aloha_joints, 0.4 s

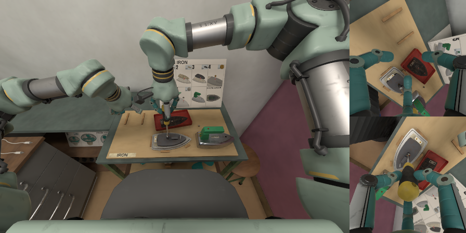R joints 117 9 -100 101 -95 96 -131, 416 33 235, 1 0 -100, 98 18 1, 25, tips 0 -20 144, 18 10 144, -17 10 144. L joints 92 49 -80 131 -147 112 45, 487 199 196, 48 -3 -88, 88 3 48, 57, tips 0 37 139, 32 -18 138, -32 -18 138. Torso joints 387. Base. Camera 105 1 560, 67 0 -75, 0 -100 0
[1.600, 0.852, -1.402, 2.282, -2.567, 1.952, 0.783, 0.40, 0.000, 0.037, 0.139, 0.032, -0.018, 0.138, -0.032, -0.018, 0.138, 2.034, 0.152, -1.752, 1.764, -1.655, 1.669, -2.292, 0.17, 0.000, -0.020, 0.144, 0.018, 0.010, 0.144, -0.017, 0.010, 0.144, 0.387, 0.000, 0.000, 0.000]

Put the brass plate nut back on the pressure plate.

[1.599, 0.852, -1.402, 2.282, -2.567, 1.952, 0.784, 0.40, 0.000, 0.037, 0.139, 0.032, -0.018, 0.139, -0.032, -0.018, 0.138, 2.000, 0.140, -1.712, 1.746, -1.699, 1.730, -1.370, 0.07, -0.002, -0.002, 0.135, -0.018, -0.004, 0.117, 0.021, -0.005, 0.115, 0.388, 0.000, 0.000, 0.000]
